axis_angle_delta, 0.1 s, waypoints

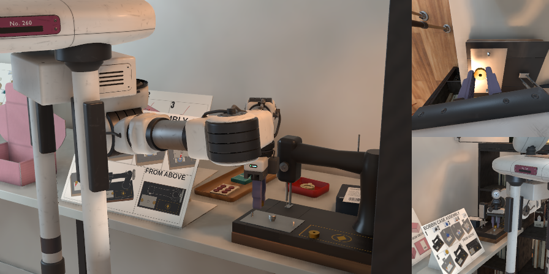R 558 -92 959, 0 0 -100, 78 63 0, 24. Base. Camera -306 -1258 1505, 50 82 -26, 85 -52 0

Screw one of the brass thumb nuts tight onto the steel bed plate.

position: -0.2 3.4 0.1; rotation: -0.02 -0.02 1.00 3.7; gripper: 0.0
base: 0.0 0.0 0.0
